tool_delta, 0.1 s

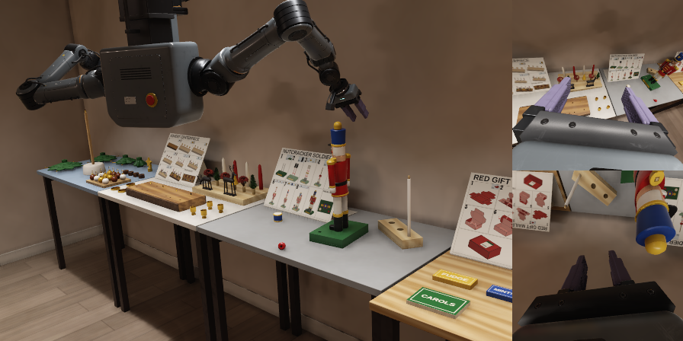R 356 263 1830, 54 78 32, -74 26 62, 41. L -562 104 2334, 81 48 33, 37 0 -93, 94. Base. Camera 1532, -2 23 97, 100 7 0

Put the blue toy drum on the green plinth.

R500500500500500500500 B500500498
